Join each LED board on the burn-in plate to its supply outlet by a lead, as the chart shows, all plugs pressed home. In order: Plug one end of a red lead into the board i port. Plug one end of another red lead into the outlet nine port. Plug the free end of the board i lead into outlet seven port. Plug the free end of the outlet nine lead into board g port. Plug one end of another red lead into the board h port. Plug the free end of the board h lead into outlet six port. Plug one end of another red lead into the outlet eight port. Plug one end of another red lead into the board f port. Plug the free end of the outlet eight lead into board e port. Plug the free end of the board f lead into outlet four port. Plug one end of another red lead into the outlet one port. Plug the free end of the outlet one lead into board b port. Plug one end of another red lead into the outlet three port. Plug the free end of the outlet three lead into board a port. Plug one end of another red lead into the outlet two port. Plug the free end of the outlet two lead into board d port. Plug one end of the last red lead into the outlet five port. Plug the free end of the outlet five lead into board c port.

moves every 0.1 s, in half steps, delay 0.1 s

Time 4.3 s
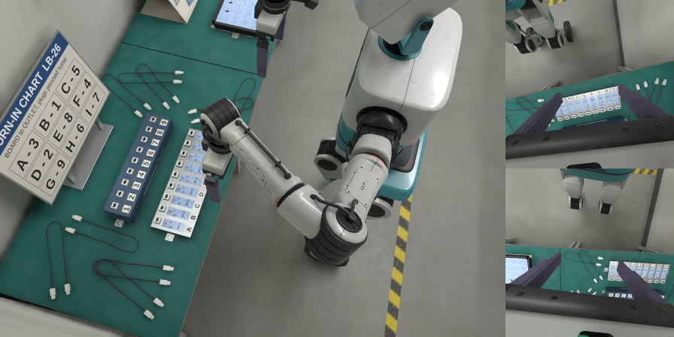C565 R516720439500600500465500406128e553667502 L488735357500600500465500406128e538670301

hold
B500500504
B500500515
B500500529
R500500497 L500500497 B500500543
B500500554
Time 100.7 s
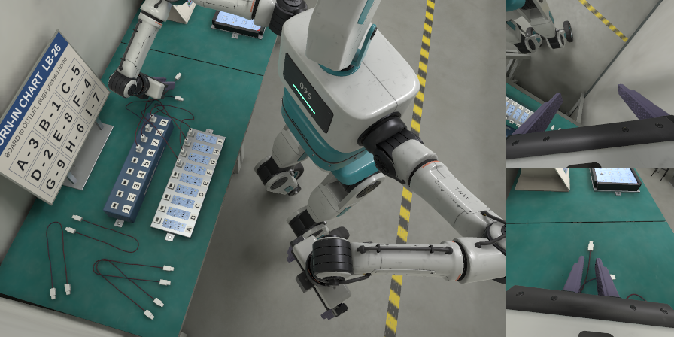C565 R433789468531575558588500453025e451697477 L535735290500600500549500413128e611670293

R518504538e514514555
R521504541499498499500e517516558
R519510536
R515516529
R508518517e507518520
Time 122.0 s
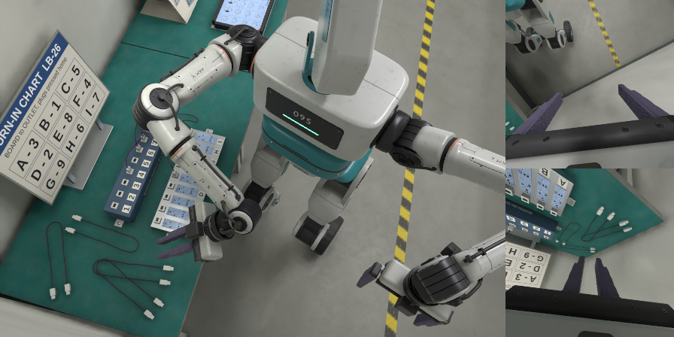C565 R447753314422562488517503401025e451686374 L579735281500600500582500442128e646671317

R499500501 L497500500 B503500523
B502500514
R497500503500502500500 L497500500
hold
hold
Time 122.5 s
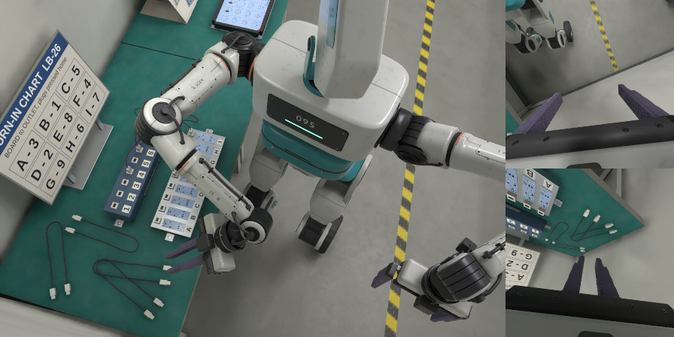C565 R454753305423561483524503403025e454686365 L588735282500600500586500449128e651670323

hold
hold
R475500514510494502500
R449502530521488503500
R434502535538478503500
R432502538551468505500e461478540
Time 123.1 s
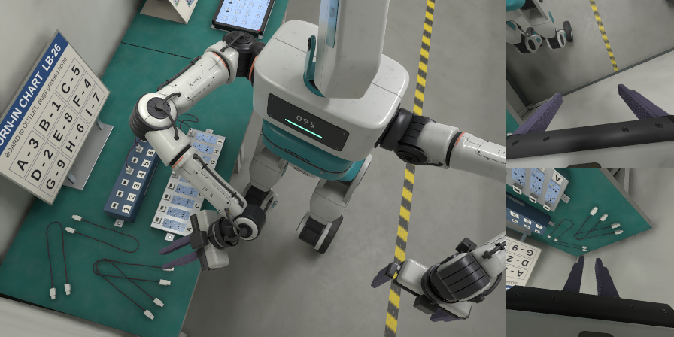C565 R448753309423562484528510405025e449685369 L588735283500600500586500449128e651670323

R431500540556466506500e465476542
R430500542559466503500e467484541
R430502539559464503500e468484542
R430502539558462502500e471484542
R430502539558462499500e472490541
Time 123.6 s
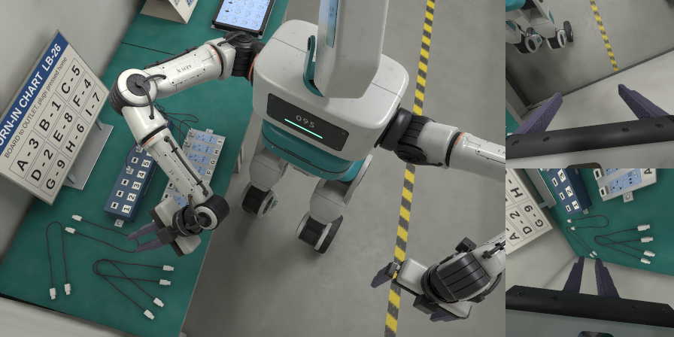C565 R431753319424565492551552432025e439680380 L588735283500600500586500449128e651670323

R430502539558464499500e475490541
R429502540557462497500e478490539
R430502539557462497500e472502541
R430502539555462496500e471512542
R429504540557460494500e471520542
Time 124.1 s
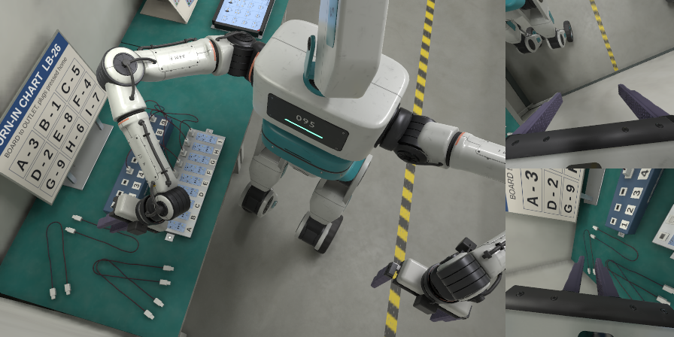C565 R411754329426568501567573490025e432678392 L588735283500600500586500449128e651670323

R430508539557460492500e473524538
R434518538557460492500e476532530
R442536534554460491500e481536520
R449552527554460489500e484542512
R464564517554458489500e492542494
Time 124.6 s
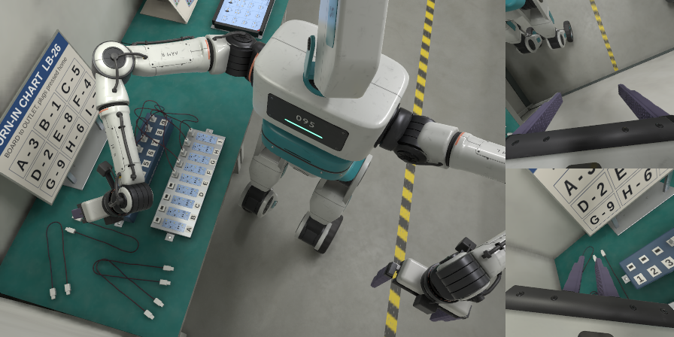C565 R390759341430570512562553558025e425685401 L588735283500600500586500449128e651670323

R477574510553458487500e497546484
R487582506552460486500e501550475
R491584502548462484500e506548471
R493576501530474489500e504550480
R494562503513488496500e500548492
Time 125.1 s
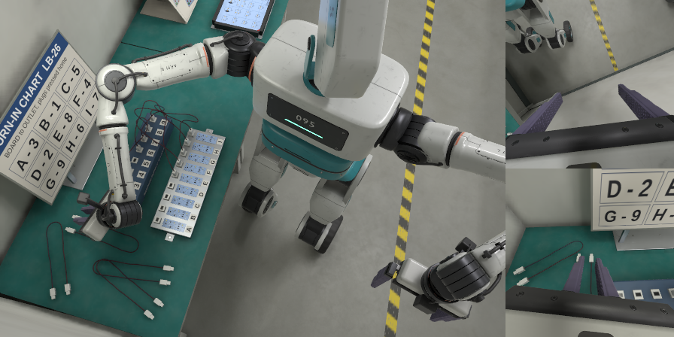C565 R384778344432571521540511591025e424698396 L588735283500600500586500449128e651670323

R497536503
R500510500500500500500
hold
hold
R500500500
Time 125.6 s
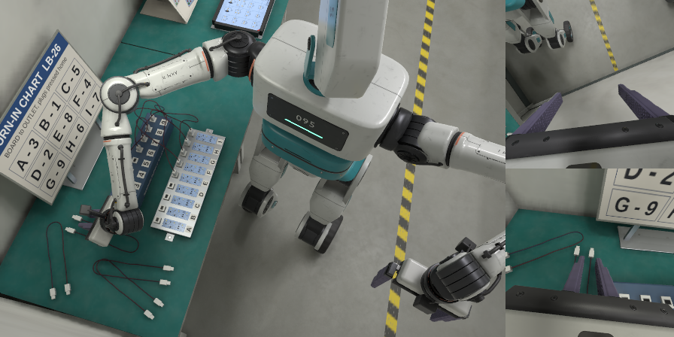C565 R383788344433571523532500595025e425705395 L588735283500600500586500449128e651670323

hold
R494502503
R483502508
R474504513
R468508515
R470512514
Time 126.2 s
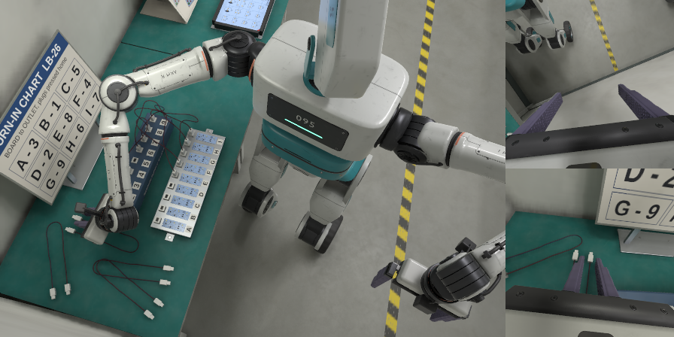C565 R379789346433571523532500595025e424705396 L588735283500600500586500449128e651670323

R478514512500502500500
R487516506
R494516503
R500514500
R501512499
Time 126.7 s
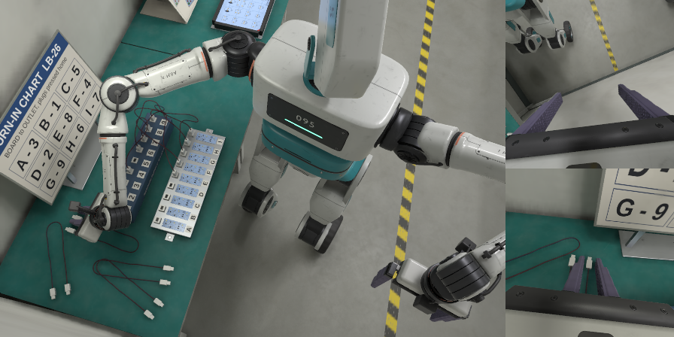C565 R374793348433571524533500594025e423708397 L588735283500600500586500449128e651670323

R500508500
hold
R500502500500500500475
hold
hold
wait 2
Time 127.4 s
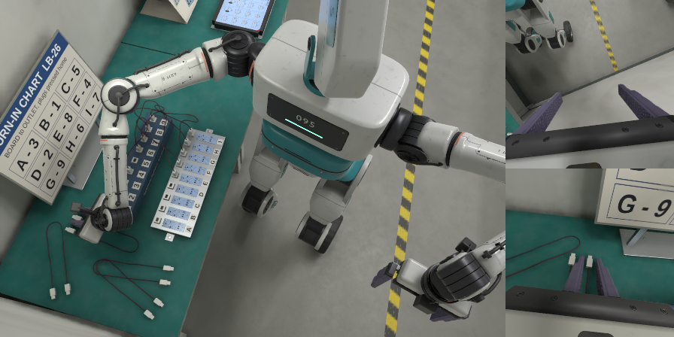C565 R375794348433570524533500594017e424709397 L588735283500600500586500449128e651670323

hold
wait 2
R497472500
R499438499497502500500
R507418496483516505500e492458521
R517416495468532510500e495456521
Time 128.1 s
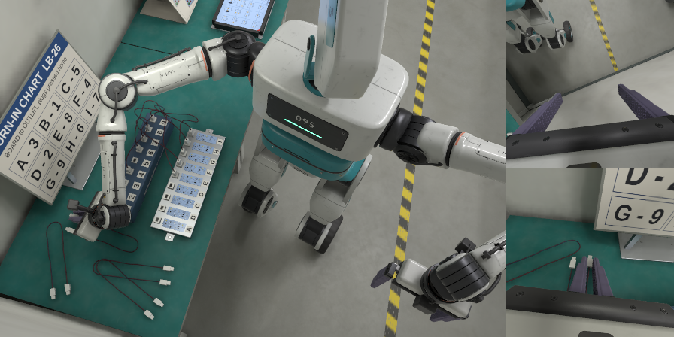C565 R374788348433571523534501594012e423705399 L587735283500600500586500449128e651670323

R523440496461540511500
R527466497457546512500
R526476496455548513500
R524476497455548513500
R526472498455548513500
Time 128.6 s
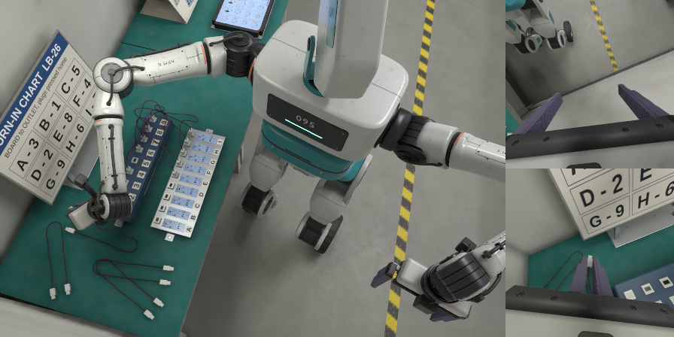C565 R380774347434572521560534572012e421699403 L587735283500600500586500449128e651670323

R526470498455548513500
R524468500455548513500
R524470500455548513500e500492503
R524478500455548513500
R524486503455548513500
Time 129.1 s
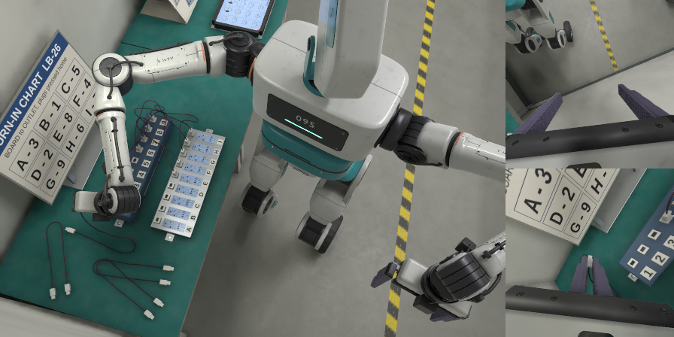C565 R388765347434573520575565511012e421698405 L587735283500600500586500449128e651670323

R524496505455548513500
R524504505455548513500
R524508505455548513500
R524510505455548513500
R521510505455550513500e500510497
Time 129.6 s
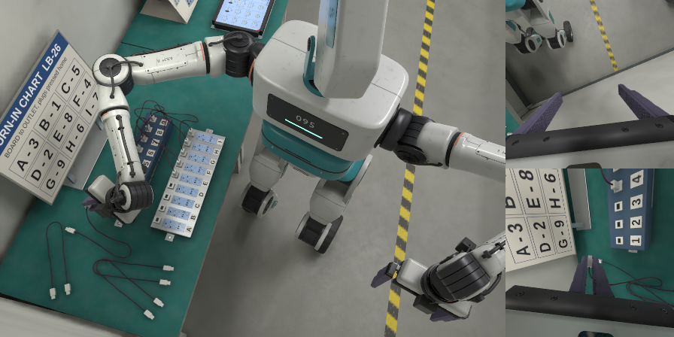C565 R395764348433572519557566451012e420702406 L588735283500600500586500449128e651670323

R522508507454550512500
R524504508456548510500
R522502510457548512500e500502503
R519498509455548513500e501480499
R521498508455548513500e503468494
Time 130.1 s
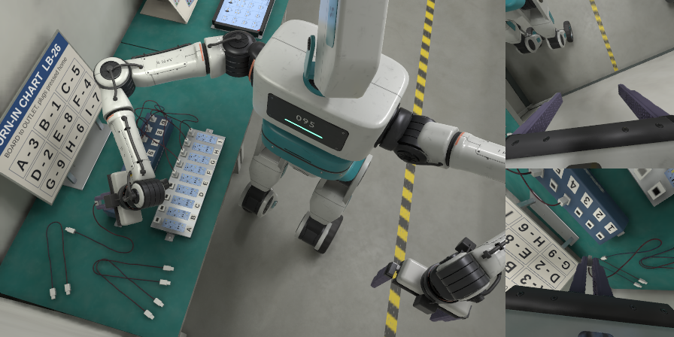C565 R401765350433572519516539409012e420704407 L588735283500600500586500449128e651670323

R521508511455548513500e502482496
R518524511458546513500e500506497
R511546509473530508500
R504554504489512502500
R501536501496504501500
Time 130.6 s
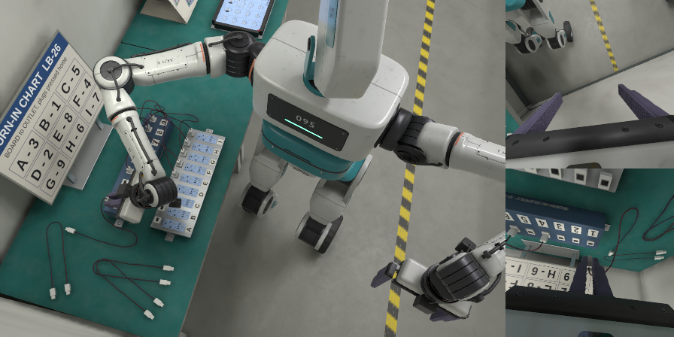C565 R405771352432571519475502403012e420703406 L588735283500600500586500449128e651670323

hold
hold
hold
R501504504
R503506506
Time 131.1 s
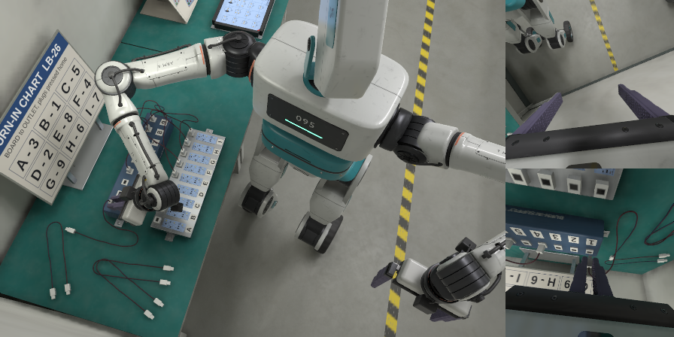C565 R406775353432571519474500404012e420705405 L588735283500600500586500449128e651670323

R501506504
R500508500
R500510500
R500510500
R500512500
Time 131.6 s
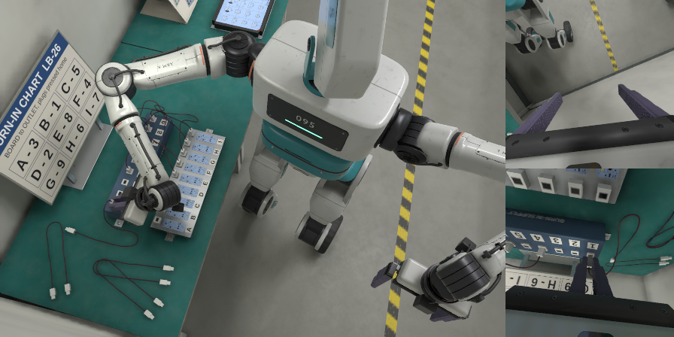C565 R406777353432571519474500404012e420706405 L588735283500600500586500449128e651670323

R500514500
R500518500
R500522500
R500524500
R500524500
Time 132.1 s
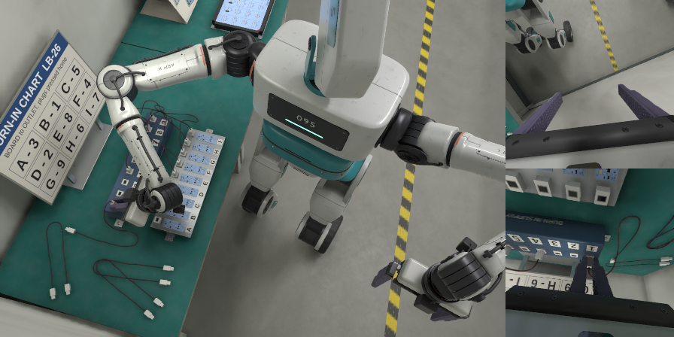C565 R406779353431570519473500404012e421708404 L588735283500600500586500449128e651670323

hold
R500518500
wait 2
R500508500
R501500501500498494513
R501498501
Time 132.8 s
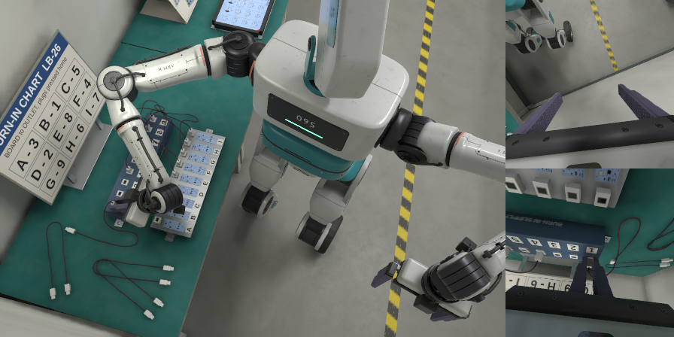C565 R406780353431570519473500404012e421708404 L588735283500600500586500449128e651670323

hold
hold
hold
hold
R503496497
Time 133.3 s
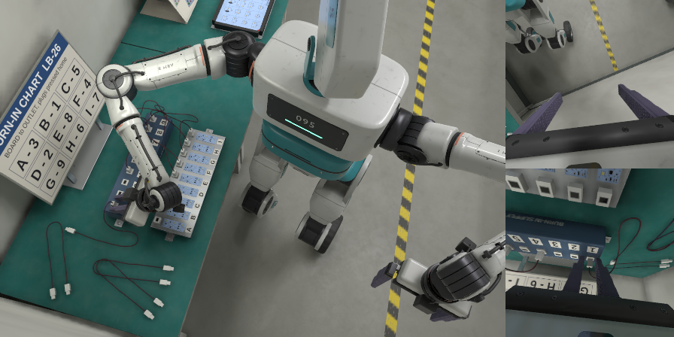C565 R406780354432571519474500403025e420708405 L588735283500600500586500449128e651670323

R517478492e502484490
R532456490e507474483
R530430492510490496500e506446486
R519418494522478494500e512416486
R506428495533466492500e518412487
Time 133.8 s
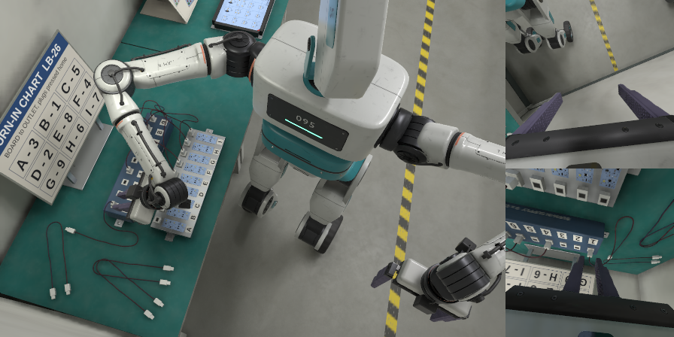C565 R412768352432571518480506402025e421701402 L588735283500600500586500449128e651670323

R496450496543458488500e514438495
R484466488547454487500e510464496
R473476482547452487500
R469488477547452487500
R467498476547452487500
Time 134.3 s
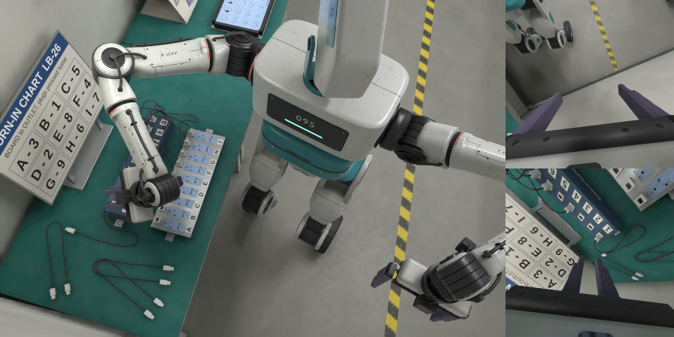C565 R408756348433571520523545414025e425686401 L588735283500600500586500449128e651670323

R466506474547452487500
R464510476546452485500
R466514477546452485500
R467516478546452485500
R469518477546450485500
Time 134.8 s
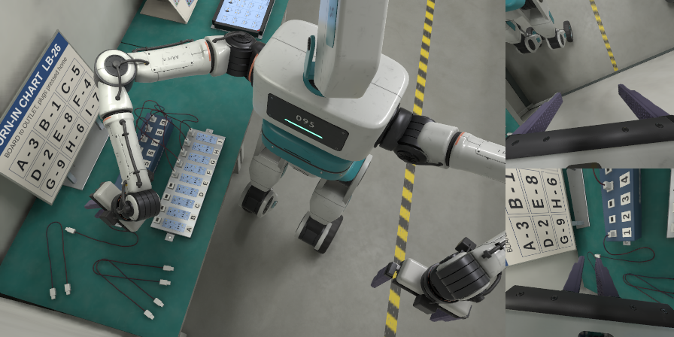C565 R399759342433571522561569460025e426686397 L588735283500600500586500449128e651670323

R469522477545450487500
R470524481545450487500
R474528483546452485500
R475532485546452485500
R477534486546450485500e502528485
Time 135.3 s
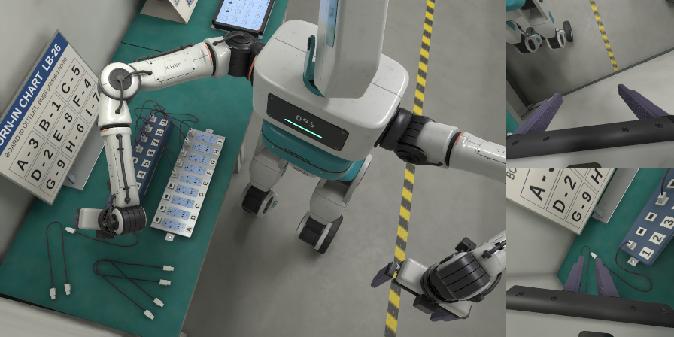C565 R390766336434571522575562523025e428689391 L588735283500600500586500449128e651670323

R481536491546450485500e501530489
R483540493546452485500e504526486
R486540496546452485500e500532492
R490542498545452484500e499532496
R493544501545452484500e503522492
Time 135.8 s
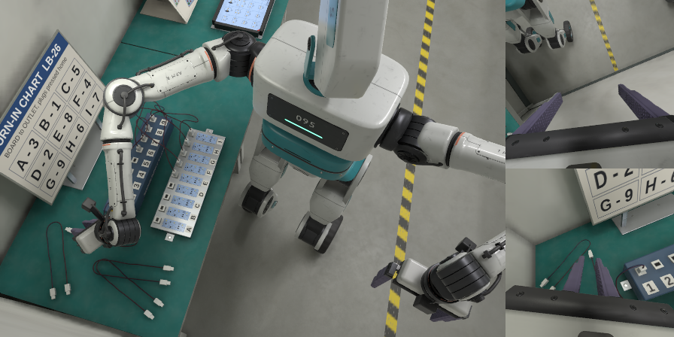C565 R386775334433571523561533572025e429697387 L588735283500600500586500449128e651670323

R494544500542454487500e505520490
R493550501529468490500e502534493
R491548502514484495500
R496532501506492497500
hold
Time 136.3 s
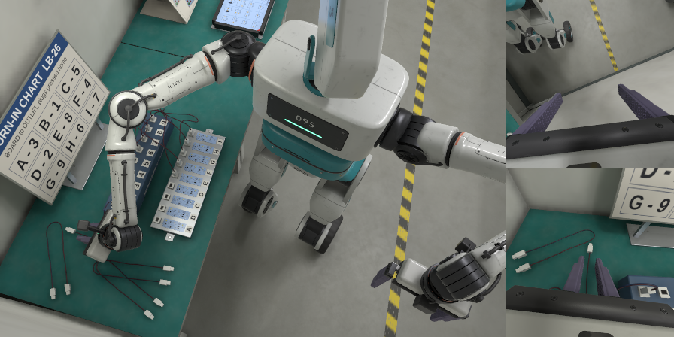C565 R383789335433571524534500594025e430705385 L587735283500600500586500449128e651670323

hold
hold
R484500506
R468500513
R460502515
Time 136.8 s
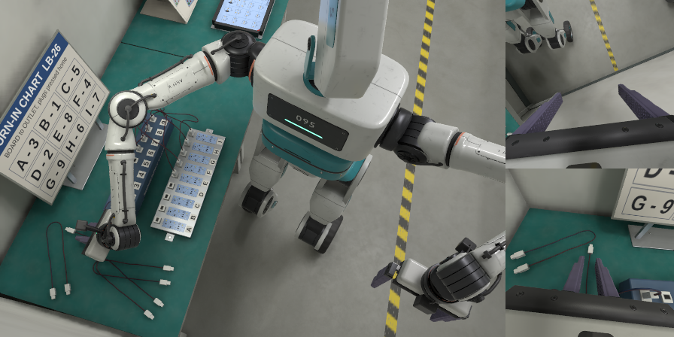C565 R381789335433571523533500594025e430706385 L588735283500600500586500449128e651670323

R455504516
R461510514
R471516510
R484516503
R496514501e498522504
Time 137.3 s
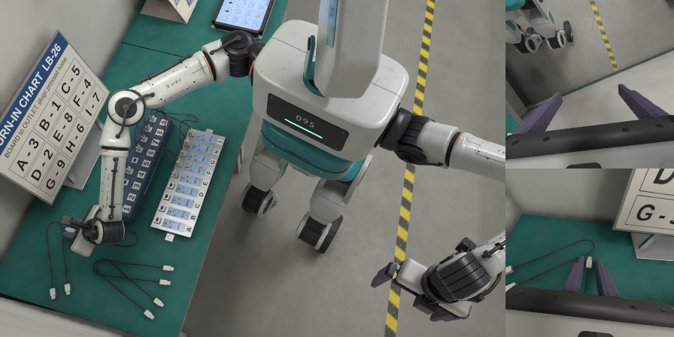C565 R371792339434571523533500594025e428708388 L588735283500600500586500449128e651670323

R500512500e499518501
R500512503
hold
hold
hold
R501502499500502500475
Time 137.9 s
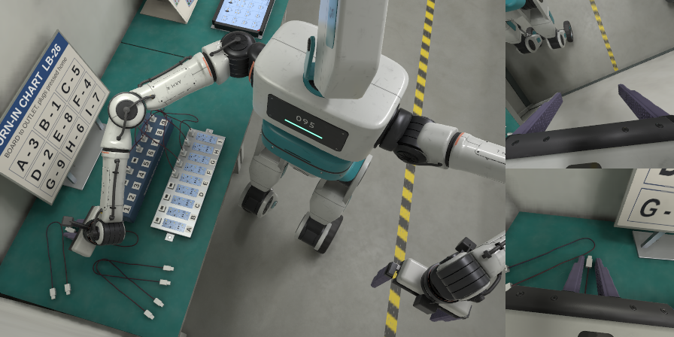C565 R371794339433571523533500594025e428711389 L588735283500600500586500449128e651670323

hold
hold
hold
hold
hold
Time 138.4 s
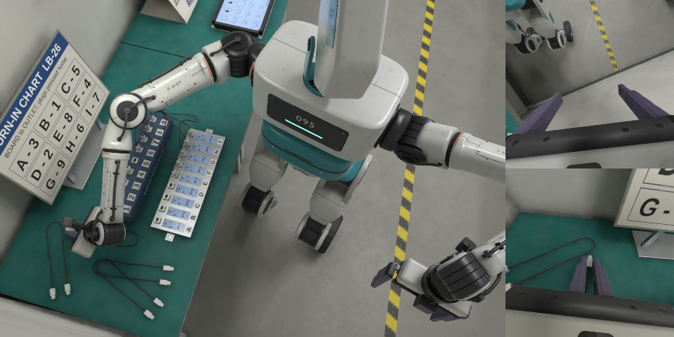C565 R371794339433571524534500594012e428712388 L588735283500600500586500449128e651670323

hold
hold
R499472499
R503440497494504500500
R522426494477520504500
R543432491464536508500
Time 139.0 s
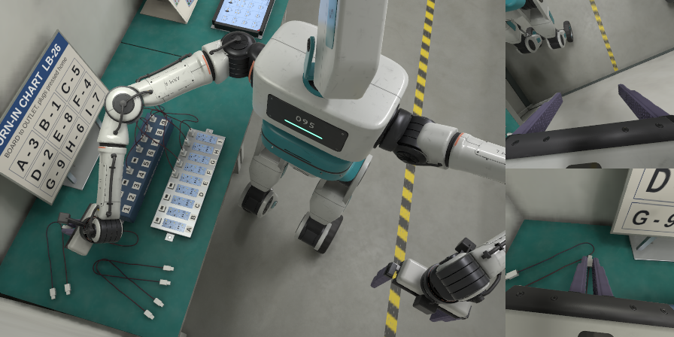C565 R372788338434571523535502594012e427708390 L587735283500600500586500449128e651670323

R553440490458544511500
R557450492457548512500
R557462494456550510500e500480503
R557472497457550509500
R555478499458550511500
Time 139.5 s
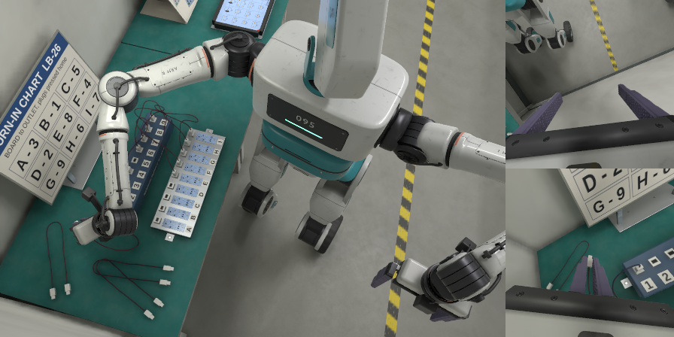C565 R386773336435574520565540564012e425700394 L588735283500600500586500449128e651670323

R555482501457550512500
R554482506457550512500
R553480508458550511500
R552480510458550511500e500498500
R550478511457550512500e503482497
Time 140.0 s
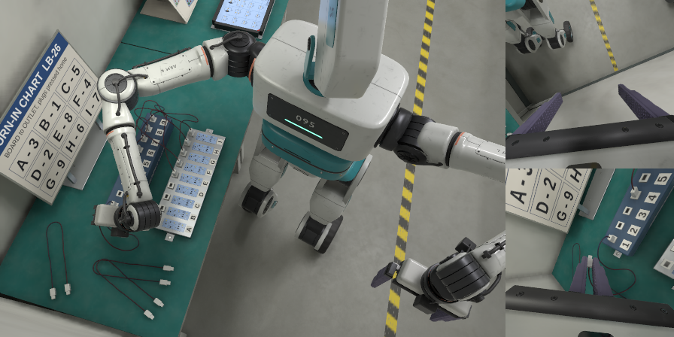C565 R403766337437575520577564501012e425700395 L588735283500600500586500449128e651670323

R549480512458552513500e507464493
R549486515460552512500e510458491
R546492518460550512500e510462493
R544498519458550513500e510468493
R543504523458550513500e509480492
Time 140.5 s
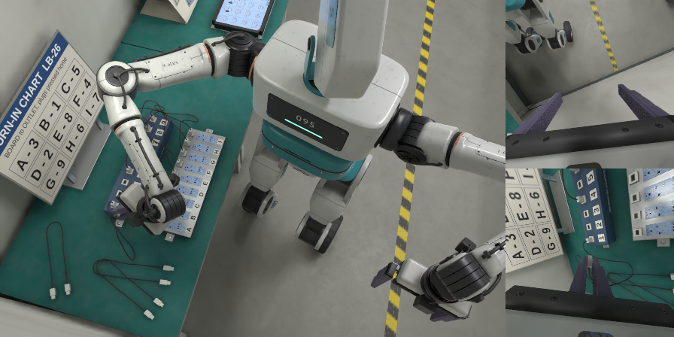C565 R416762342436575519554561442012e427692393 L588735283500600500586500449128e651670323

R541508525458550513500e509482492
R540518526457550515500e506494492
R537526526457550515500e503512489
R534532529458550516500e503506489
R534534529458548516500e509506481
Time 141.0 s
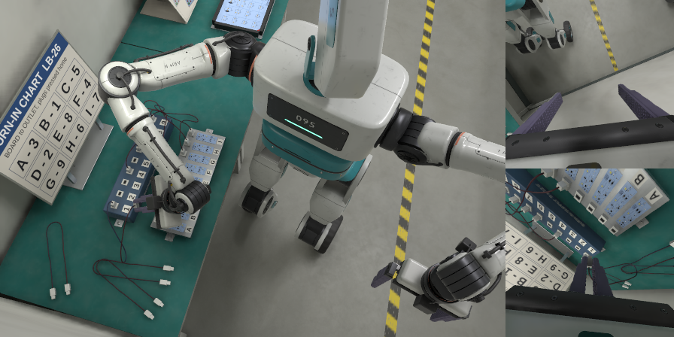C565 R427767349435573519510534406012e428689391 L588735283500600500586500449128e651670323

R540540526458546516500e508514479
R543546523460544515500
R539552513474528510500
R533552500489510502500
R517532498497504500500
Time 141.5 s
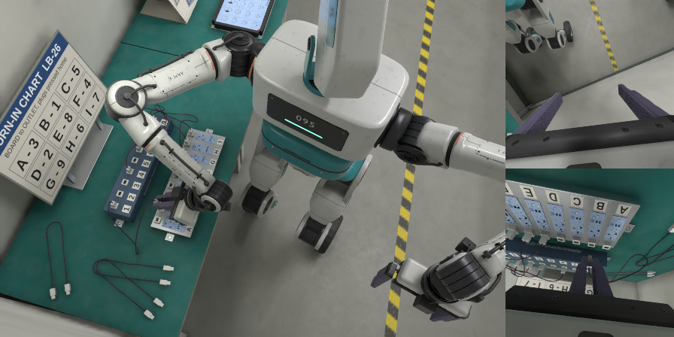C565 R437778354432571519475502403012e432695384 L588735283500600500586500449128e651670323

R506510500
hold
hold
R499506499
R496510498
